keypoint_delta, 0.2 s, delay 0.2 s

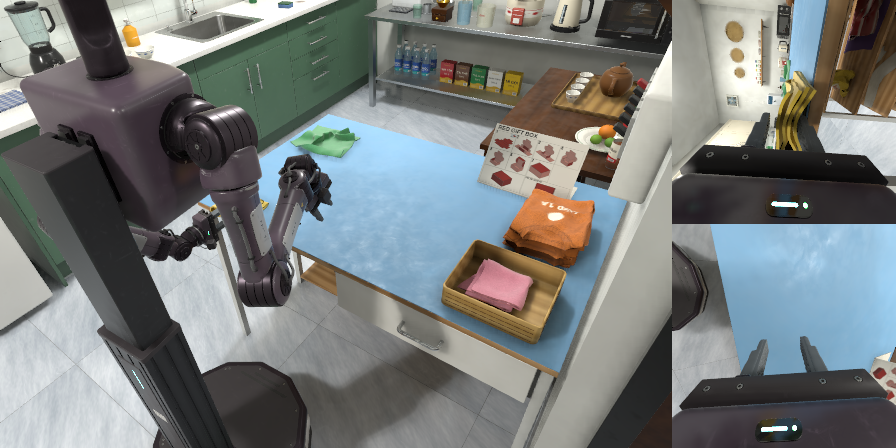R -85 802 1050, 21 91 34, 49 -40 77, 46. L -419 907 1195, 60 0 80, 0 100 0, 40. Base. Camera 1739, -4 63 77, 100 6 0

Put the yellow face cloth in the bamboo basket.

R500500500500500500500500500 L504499504500477501499521501 B500500500
